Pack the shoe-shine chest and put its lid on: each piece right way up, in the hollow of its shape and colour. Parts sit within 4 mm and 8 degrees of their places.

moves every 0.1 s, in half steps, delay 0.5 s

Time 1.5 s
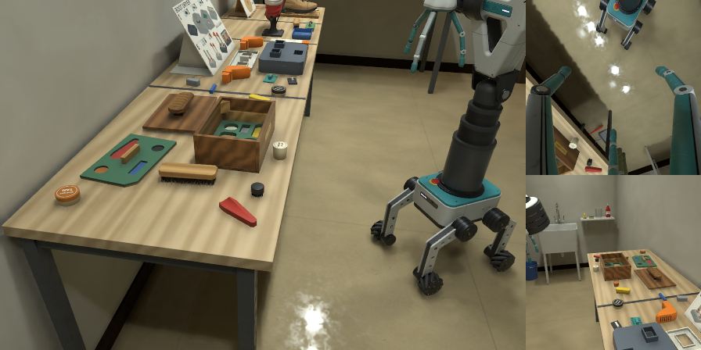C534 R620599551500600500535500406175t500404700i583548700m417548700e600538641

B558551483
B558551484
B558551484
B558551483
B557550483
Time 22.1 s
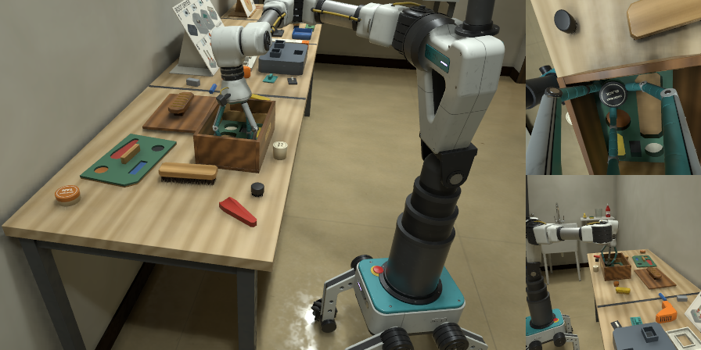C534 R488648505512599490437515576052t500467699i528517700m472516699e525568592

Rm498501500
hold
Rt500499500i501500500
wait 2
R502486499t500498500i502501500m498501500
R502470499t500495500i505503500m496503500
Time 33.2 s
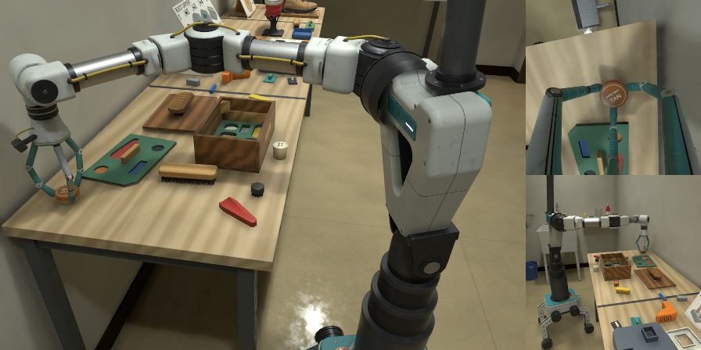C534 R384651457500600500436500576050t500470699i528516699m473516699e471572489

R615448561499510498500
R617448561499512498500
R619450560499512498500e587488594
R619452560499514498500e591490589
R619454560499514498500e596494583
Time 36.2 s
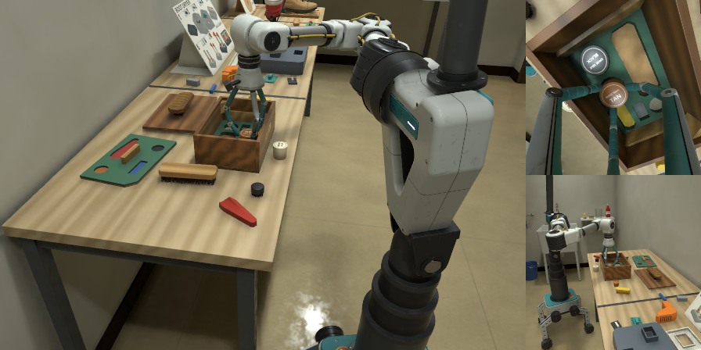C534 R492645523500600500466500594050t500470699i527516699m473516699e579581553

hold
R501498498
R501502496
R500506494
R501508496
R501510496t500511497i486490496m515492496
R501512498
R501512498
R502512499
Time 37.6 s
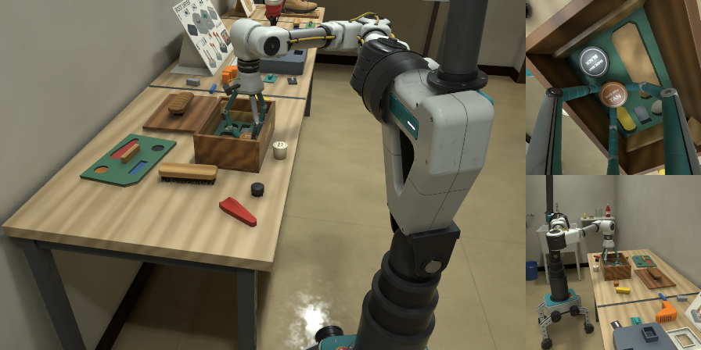C534 R492647522500600500466500594050t500469699i527515699m473515699e578581553

Rt500501500i499499500m501500500
Rt500499500i501500500m499500500
Rt500498500i501501500m499501500
Rt500498500i502501500m498501500
Rt500498500i502501500m498501500
Rt500498500i502501500m498501500
Rt500498500m498501500
Ri501501500
Rt500499500m499501500
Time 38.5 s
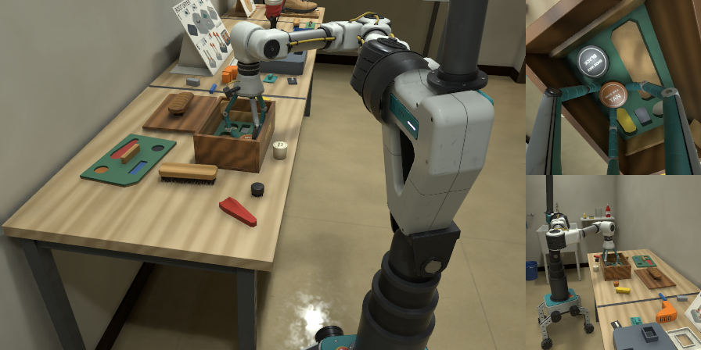C534 R492649522500600500466500594055t500466699i530516699m471516699e579580553

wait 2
R501484498
R502470499
R506448513500492500500e506508498
R513434532500484500500e517512495
R519420559500472500500
R523416581500462500500
R521420596500456500500e534466495
R519434605501452498500e534442497
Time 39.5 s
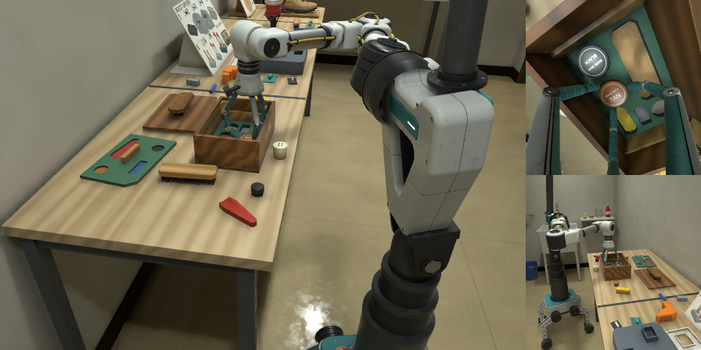C534 R492647522500600500466500594060t500463699i532518699m468518699e579580553

R516452610501452498500e528430496
R513466611502452499500e522452496
R509482612502452499500e510474497
R507494612502452501500e504492499
R507504612502450499500e496498501
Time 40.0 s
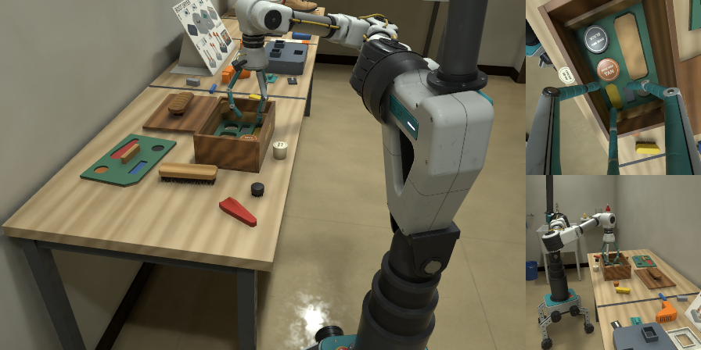C534 R495633535499600500448500585060t500463699i532518699m468518699e583581552

R507510612502450499500e490500503
R509516614502450499500e485500504
R509524614502452501500e479500506
R510530616502452501500e478500504
R514538615502454501500e476500505
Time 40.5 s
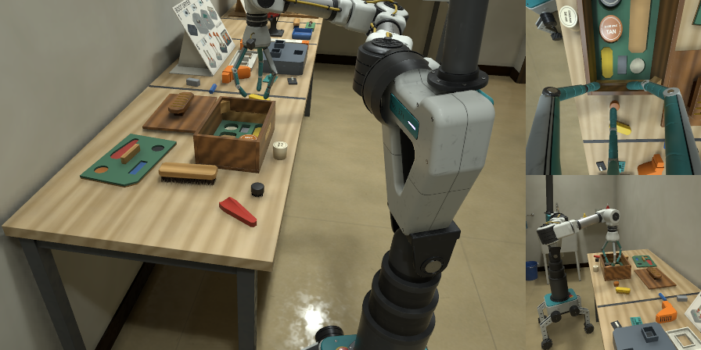C534 R497626558500600500422500563060t500463699i532518699m468518699e587572551

R517544603502458501500e476502505
R518546586502464501500
R518544564502474499500
R514536542502482499500
R510522522
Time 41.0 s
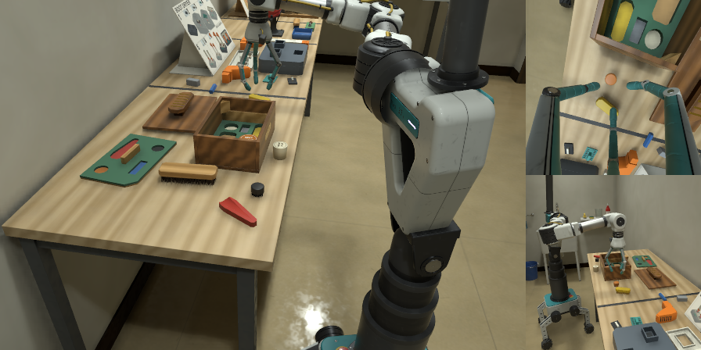C534 R498631582500600499405500532060t500463699i532518699m468518699e585572552

hold
R504500501
hold
hold
R501512498t500499500i501501500m499501500
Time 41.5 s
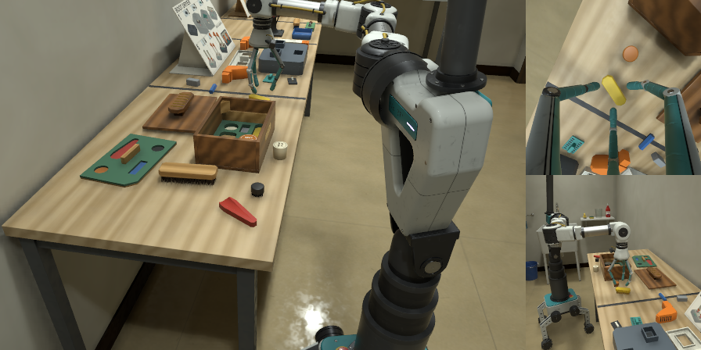C534 R501640600500600499400500508060t500463699i532518699m468518699e581572553

R502524499
R502534499
R500534500
R501528498
R501520498
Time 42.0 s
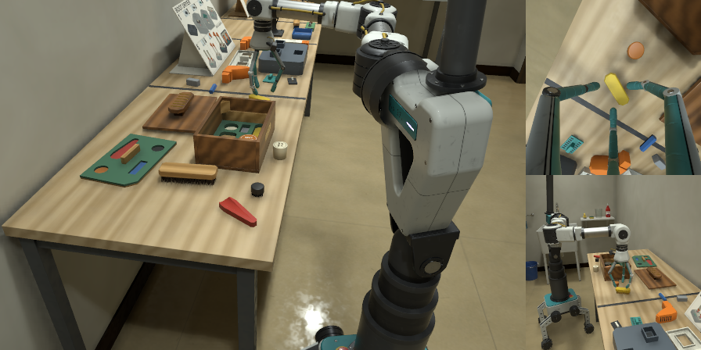C534 R501642601500600500400500507060t500463699i532518699m468518699e581572553

hold
R501504498
hold
hold
hold
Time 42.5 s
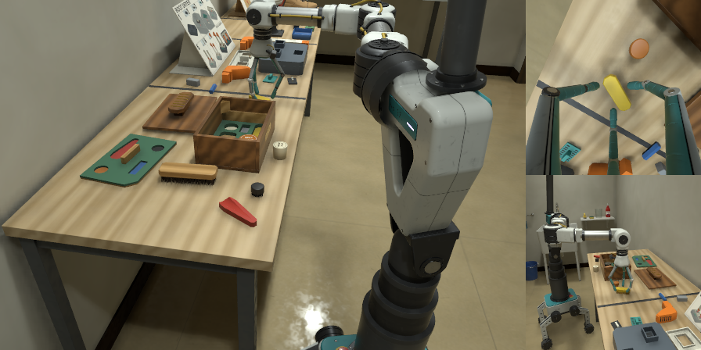C534 R501649602500600500400500507062t500463699i532519699m468519699e581572553

Rt500511500i489494500m509494500
Ri488493501
Ri489494500
Ri495497500
Ri493496499m502500500
Rt500502501i490494499m504500501
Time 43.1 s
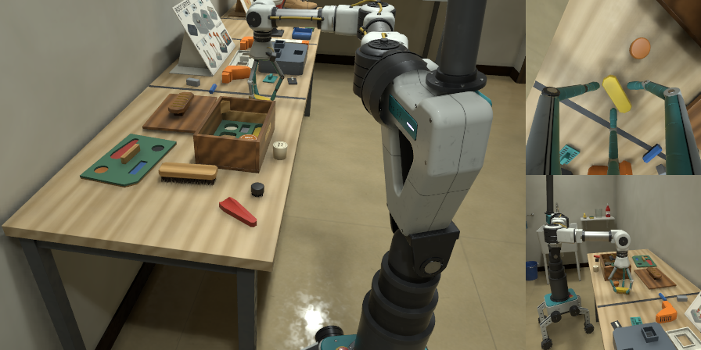C534 R501650602500600500400500507062t500463699i532519699m468519699e581572553

Rt500503501i487492499m505501501
Ri486491497m507501500
R504498499t500504499i485490496m508501499
Rt500505498i485490495m509502498
hold
hold
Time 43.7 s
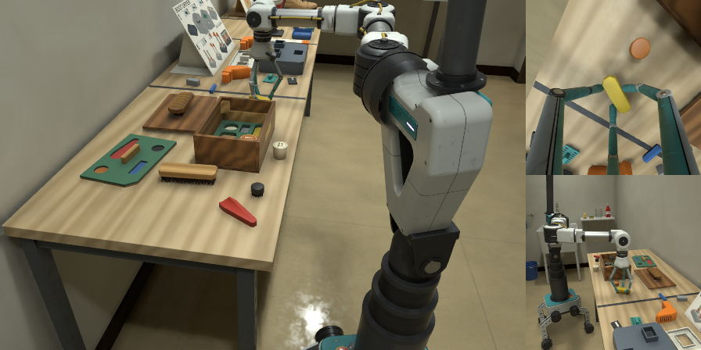C534 R501650601500600500400500507041t500472700i522513700m475513700e581572553

hold
R499482488502504499500
R493462477502510499500
R486434458504520499500e500502500
R482414445503530497500e494502502
R479402431505538496500e488500503
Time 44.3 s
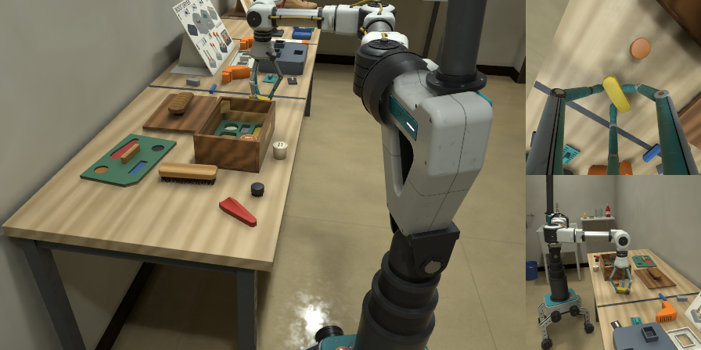C534 R501650602500600500400500507039t500473700i521512701m476513700e581572553

R476402422505542495500e482496503
R475414411505544495500e476496505
R477428405504546493500e476488505
R478442398502546493500e474468503
R481452395502546493500e475452501
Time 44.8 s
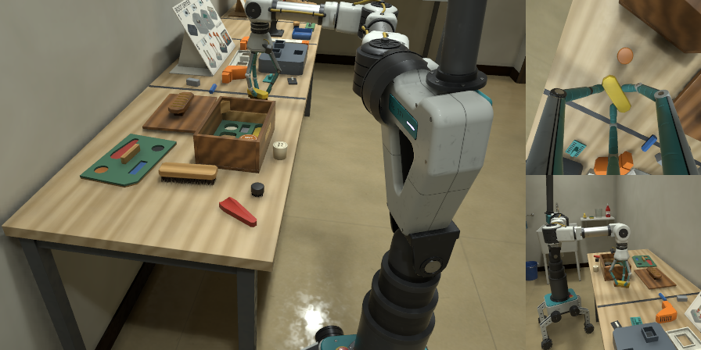C534 R499640595501600502402501519039t500473700i522512701m477513700e582572553

R480464393502546493500e477452500
R479472389502546493500e469456500
R481478389500546494500e469462500
R485488388500546494500e467474501
R490506391500544494500e471486502
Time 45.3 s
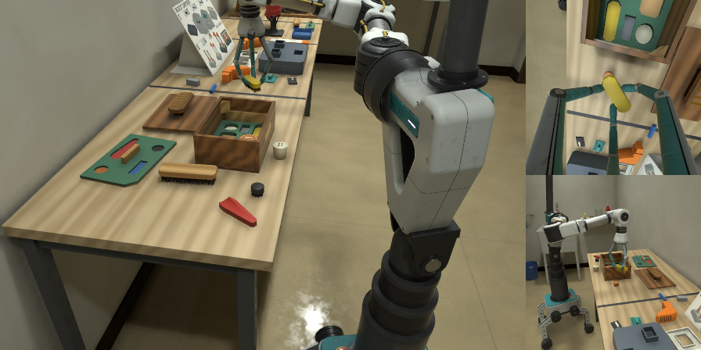C534 R494624577506600504413503549039t500473700i522512701m477513700e579570553

R502528398500544494500
R518558418498544492500
R531582441498542492500
R539590468498538494500
R539584485499532496500
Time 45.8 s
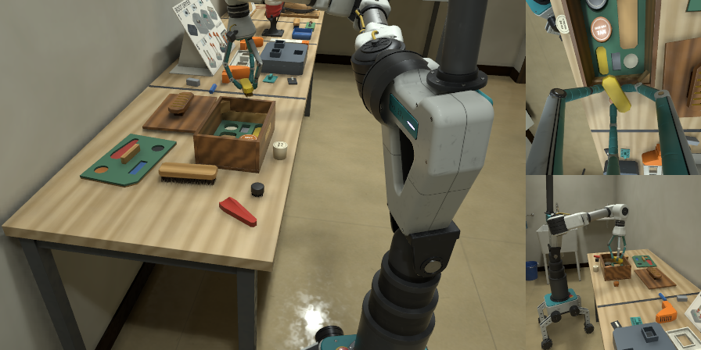C534 R490620554512599503434506575039t500473700i522512701m477513700e573561553

R534566495499524498500
R525548499499514498500
R515528502
R508512500
hold
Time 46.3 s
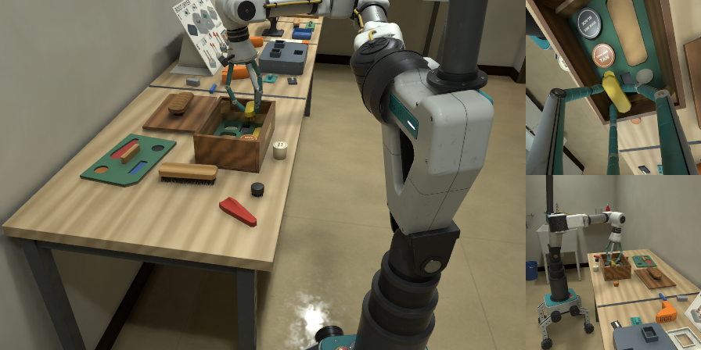C534 R495634540518598499459509591039t500473700i522512701m477513700e573559553

hold
hold
hold
R504500499
R504504499
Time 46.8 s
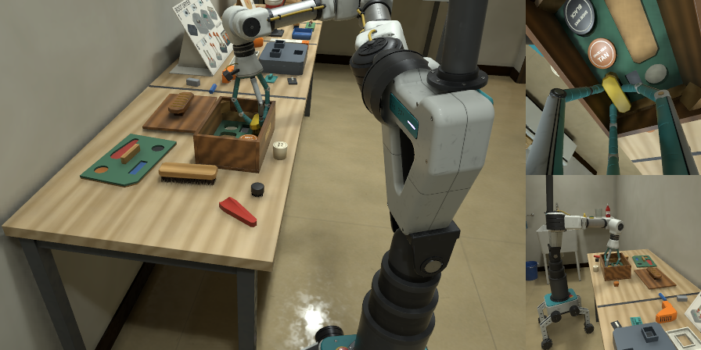C534 R498642540519598497467509594039t500473700i522512701m477513700e576556552

R504508499
R502510499
R502512499
R501512498
R503512497
R503510497
R501506498
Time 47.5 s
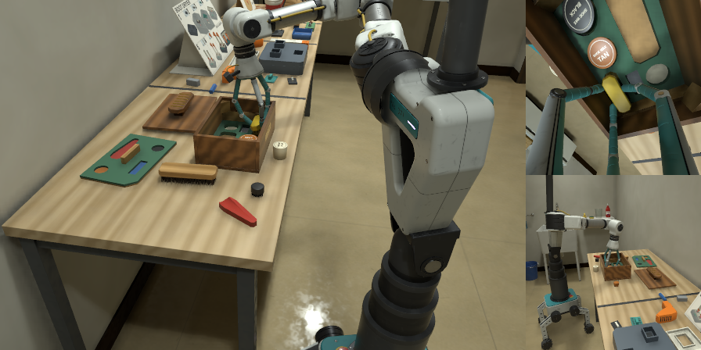C534 R499643541519598497467509594039t500473700i522512701m477513700e576556552

hold
hold
Rt500500499i498499499m500500499
Rt500500499i499500500m500500499
Rt500499500i501500500m500501500
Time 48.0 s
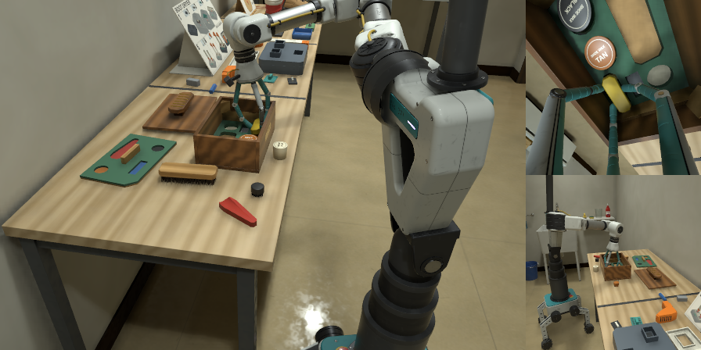C534 R499646541519598497467509594039t500473700i522512701m477513700e575556552

Rt500499501m499501501
Rt500498501i501500500m498502501
Rt500498500i502501500m498502500
Rt500494500i506503499m496503500
Rt500495500i505503499m498502500
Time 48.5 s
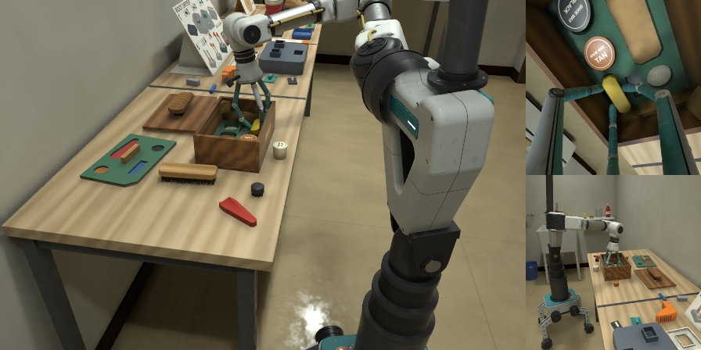C534 R499647541519598497467509594041t500473699i523513701m476513699e575556552

Rt500498500i503502499m499500500
Rt500502500i500501499
Ri499500499m501500499
Rm501500499
hold
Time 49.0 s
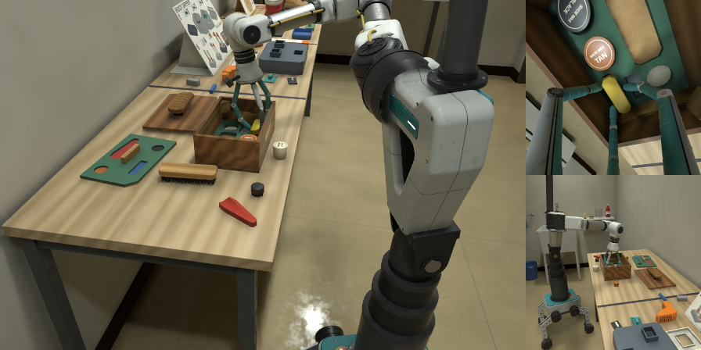C534 R499647540519598497467509594051t500467700i527515701m472516700e575556552

hold
R501484498e504508501
R499470496500498500500
R491450482501488502500
R480436464501474502500
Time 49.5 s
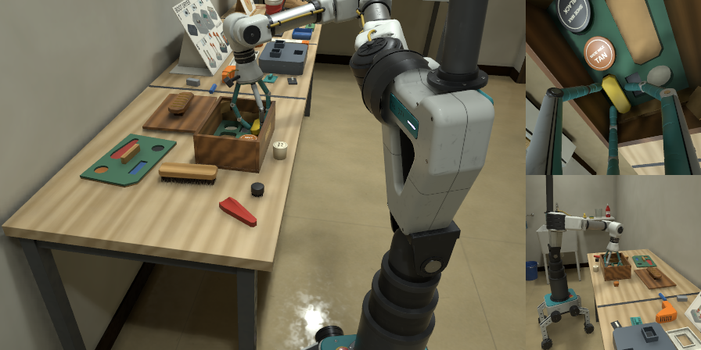C534 R499647540519598497467509594051t500468700i528516700m472516699e575556552

R457428437500456506500
R440428419500440506500
R426438407498428509500
R421450404498424509500
R419462404496422509500
R420470406496422507500
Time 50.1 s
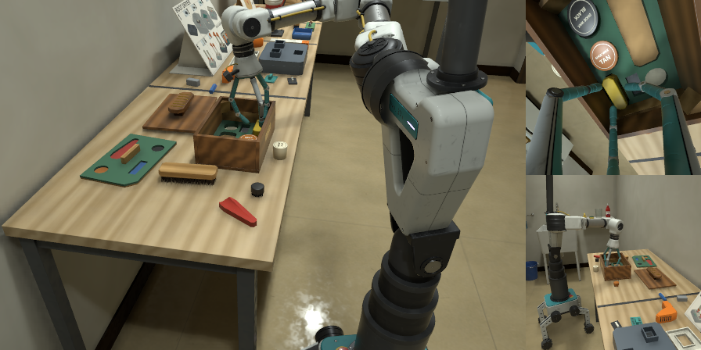C534 R497640538518598498461509592051t500468700i528516700m472516699e575558553

R420478406496422507500
R420482406496422507500
R421490404493422506500
R422498401493422506500
R426516398491422505500e401538466
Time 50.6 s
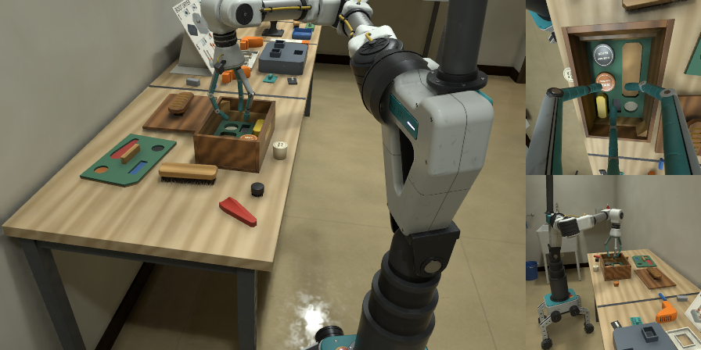C534 R482629521511599505422506563051t500468700i528516700m472516699e558565554

R430532399491424505500
R446552413493432504500
R466564431493442504500
R485564454495460504500
R498552471497474503500
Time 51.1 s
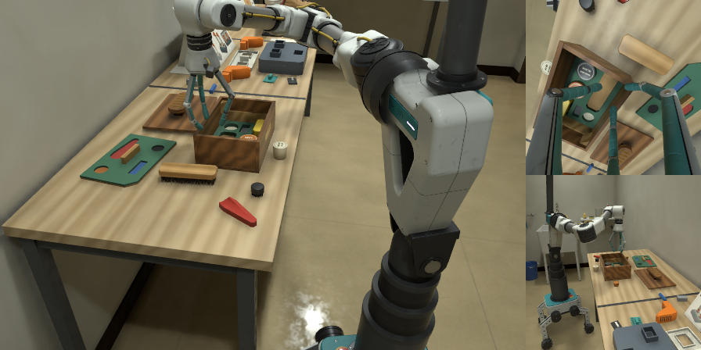C534 R465626502504600505401504511051t500468700i528516700m472516699e534576550

R502532485
hold
R503502497
hold
hold
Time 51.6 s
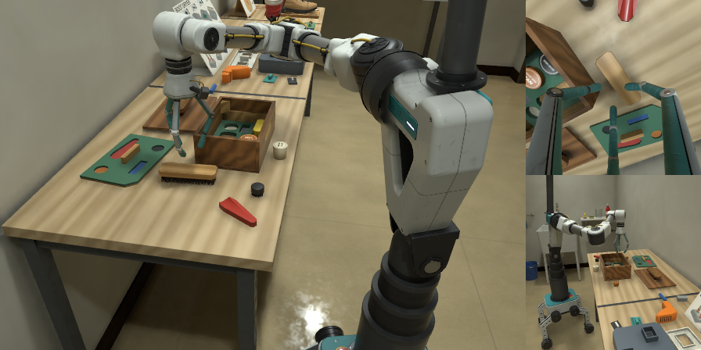C534 R454636485501600501406501465051t500468700i528516700m473516699e520583544

hold
Rt500498500i502501500m498501500
Rt500492500i507504500m493504500
Rt500487500i511507500m488507500
Rt500485500i513508500m487508500
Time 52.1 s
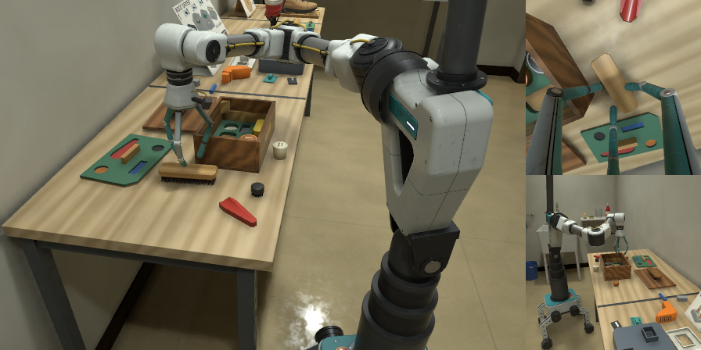C534 R454641483500600500408500460051t500468700i528516700m472516699e520584544

hold
hold
hold
hold
hold
hold
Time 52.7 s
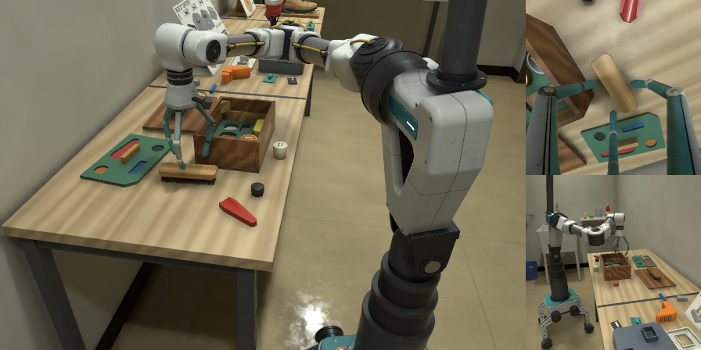C534 R454641483500600500408500460080t500453700i540523700m460523699e520584544

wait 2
R501500498
R502512499500498500500
R502524499
R502532499
R504532499
R502526499
R503520497
R501512498
hold
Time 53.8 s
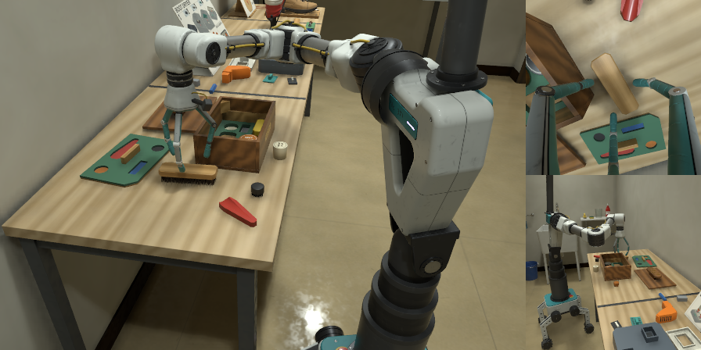C534 R454643483500600500409500459086t500451700i543525700m458525699e520585544

hold
hold
Rt500511500i490494500m510494500
Ri486492500
Rm508495500
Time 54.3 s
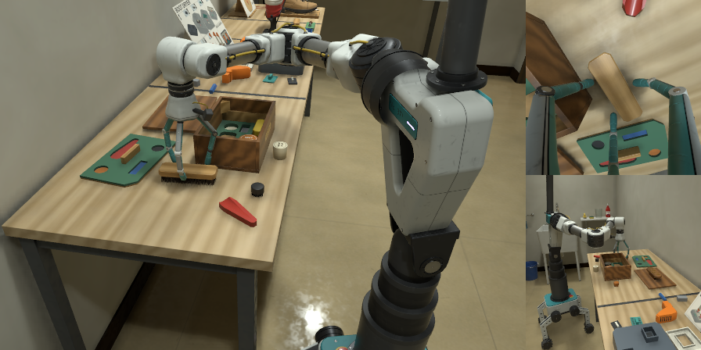C534 R454648483500600500409500459086t500451700i543525700m458525699e521586544

Ri494496500
Rt500503499i491494499m503499500
Rt500505499i488492498m504499500
Rt500506499i485490497m505499501
Rt500507499i483488496m507500500
Rt500508499i482488496m508501500
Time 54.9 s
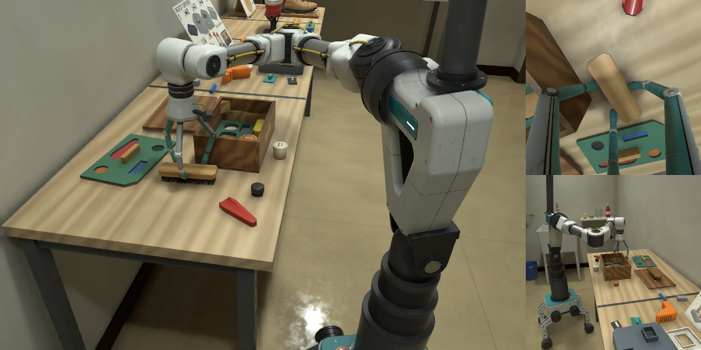C534 R454649483500600500409500459065t500460700i533519700m466519699e521586544

Rm509502499
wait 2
R499478498500494500500
R495454497502486499500
R488418495502470499500
R484392496504454499500
R486372502506440500500
R491366513506430500500e477458494
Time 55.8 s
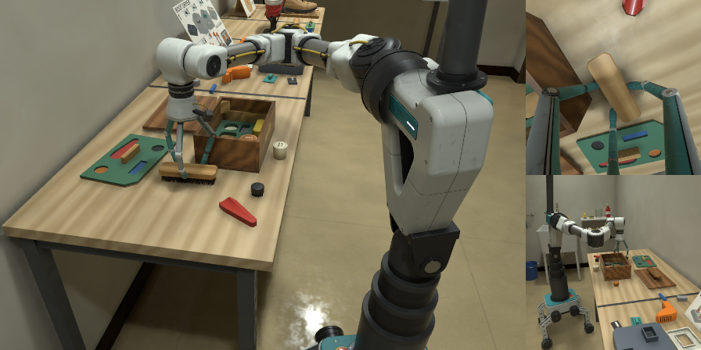C534 R454649483500600500409500459062t500462699i532519700m466518700e521586544

R508376537507426502500e507446509
R525394559507424502500e541450526
R544426583505424503500e575460537
R557454598505424503500
R565480606505424503500
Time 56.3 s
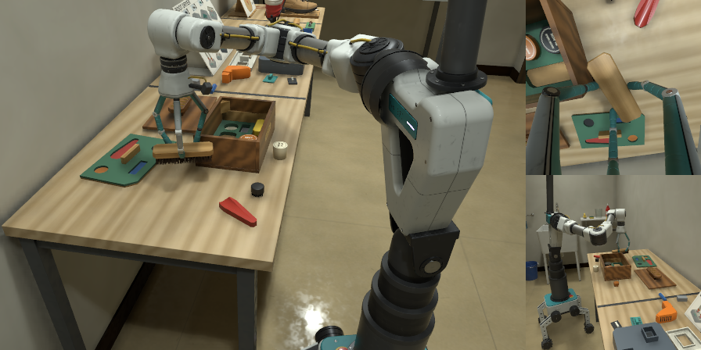C534 R451630484499600502424501436062t500462699i532519700m467519700e516584542

R570500609505424505500
R570522607505424505500
R568546601505426505500
R558574579504430505500
R544594554503438503500
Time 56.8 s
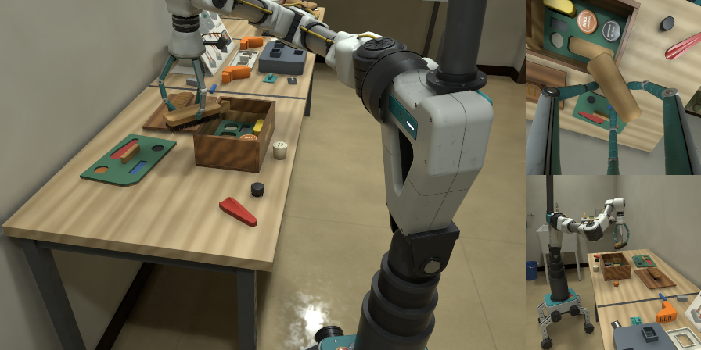C534 R457613499495600505468503405062t500462699i532519700m467519700e525575547

R527602523501458504500
R514596504501478502500
R507578494
R502556493
R502532493
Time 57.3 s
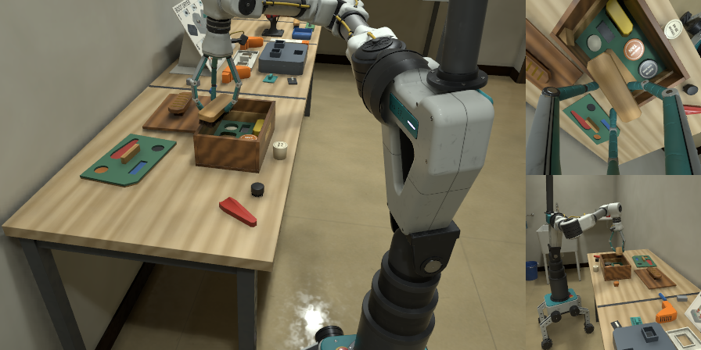C534 R469622519489599503520506402062t500462699i532519700m467519700e557566554

hold
hold
hold
hold
hold
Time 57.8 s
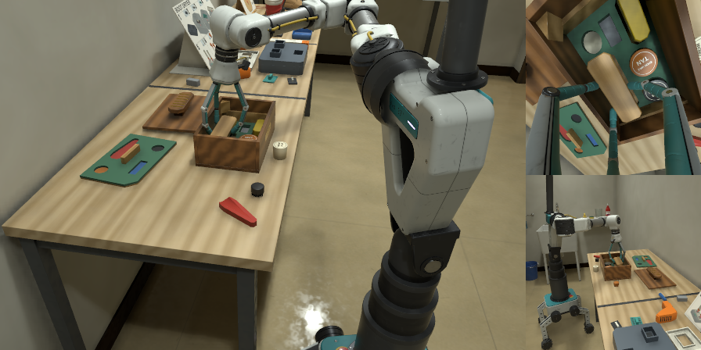C534 R472640521488599502533506406062t500462699i532519700m467519700e565563554

R502496493
R502498491500498500500
R502504491
R503508495
R503512497
R504512499e504506501
R502512499
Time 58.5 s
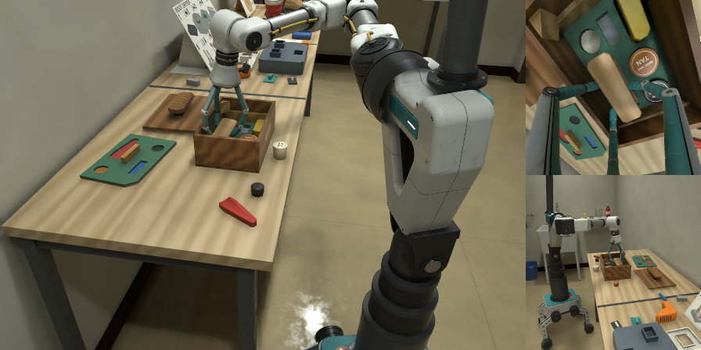C534 R472641520488599502533506406062t500462699i532519700m467519700e565563554

R501510498
R501510498
hold
hold
hold
